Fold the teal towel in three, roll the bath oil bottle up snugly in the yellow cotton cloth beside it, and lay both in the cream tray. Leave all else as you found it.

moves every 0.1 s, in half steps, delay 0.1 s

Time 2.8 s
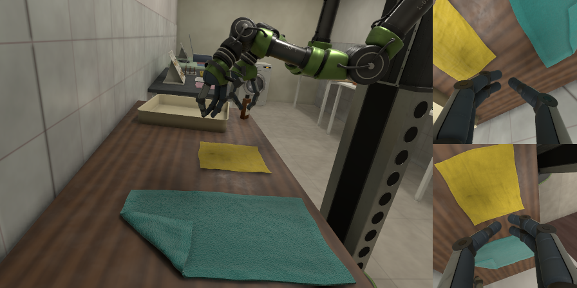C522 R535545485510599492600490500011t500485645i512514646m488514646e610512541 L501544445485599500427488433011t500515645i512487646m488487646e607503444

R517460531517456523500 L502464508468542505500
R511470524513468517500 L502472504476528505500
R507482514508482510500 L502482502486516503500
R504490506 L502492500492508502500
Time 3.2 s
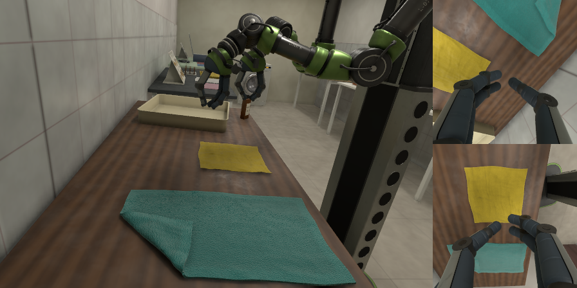C522 R536540489500600500598500518012t500485645i512514646m488514646e615512546 L501540445481598489418478448011t500515645i512486646m488486646e610504445

hold
R504498500500498500500
hold
hold
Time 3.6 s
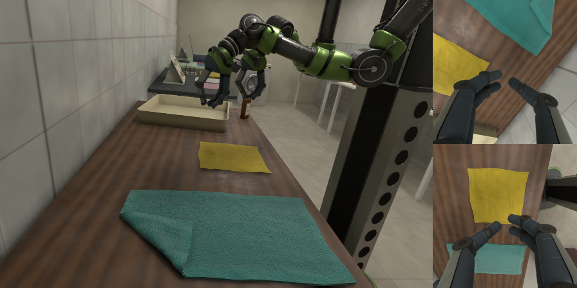C522 R536540489500600500598500519012t500485645i512514646m488514646e616512546 L501539445481597488417477449011t500515645i512486646m488486646e610504445

hold
hold
hold
R504500500 L504498500
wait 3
R502498500
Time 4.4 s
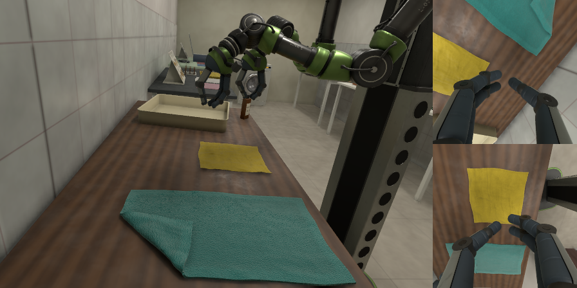C522 R537540489500600500598500519012t500485645i512514646m488514646e616512546 L501539445481597488417477449011t500515645i512486646m488486646e610504445

B500502499
B502509497
B504518494
B506528491
L503500490502500500500 B507536488
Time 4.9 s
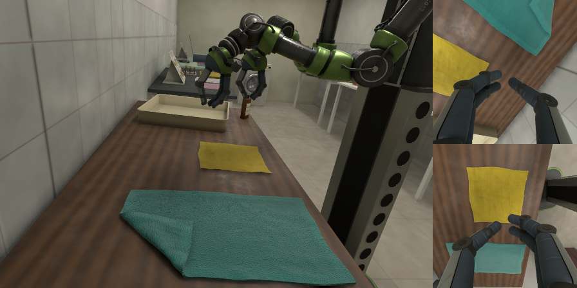C522 R537540486500600500598500518012t500485645i512514646m488514646e617512539 L501539443481597488416477451011t500515645i512486646m488486646e611504438

B509544485
B511550483
B512556481
B513560479
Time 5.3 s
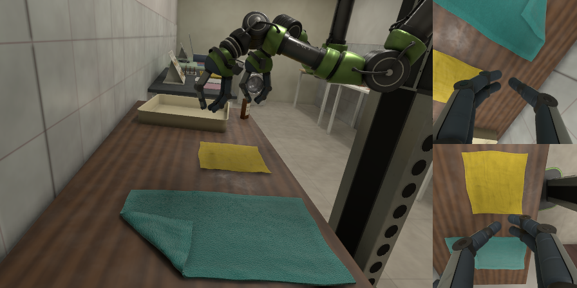C522 R539540468500600500599500513012t500485645i512514646m488514646e622512519 L501539426480597490414478455011t500515645i512486646m488486646e610504419

B514564478
B515566477
B515568477
B515568477
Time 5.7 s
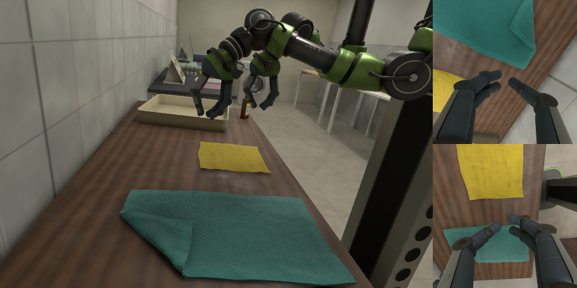C522 R541540449500600500600500507012t500485645i512514646m488514646e626512492 L500539411480597491411478460011t500515645i512486646m488486646e608504393

B515567477
B514564478
B513560480
B512555481
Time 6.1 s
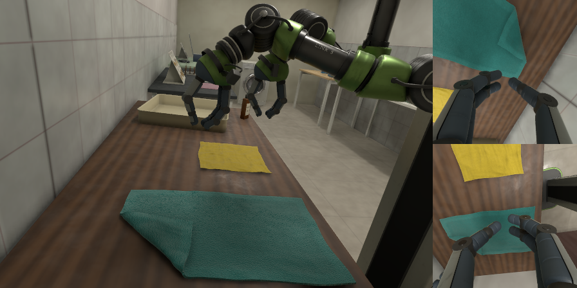C522 R540540424500600500600500499012t500485645i512514646m488514646e629512465 L497539389479597493408478467011t500515645i512486646m488486646e604504367

L503498503 B511550483
B509543485
B507535488
B506527491
